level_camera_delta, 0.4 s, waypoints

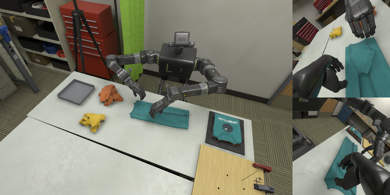R -34 939 894, 2 100 -1, 97 -2 -25, 35, tips 15 22 125, 21 72 125, 4 72 125, -13 73 121, -28 74 109. L 96 940 729, 3 100 0, 98 -3 19, 35, tips 14 -22 125, 21 -72 126, 4 -72 125, -13 -73 122, -28 -75 109. Base. Camera 1026, 2 73 68, 100 -2 0

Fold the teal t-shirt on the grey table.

R499535500499500497499t500500500m500500500l501500500 L345535536500551498500t500500500i500500500m500500500r500500500l500501499 B500500500
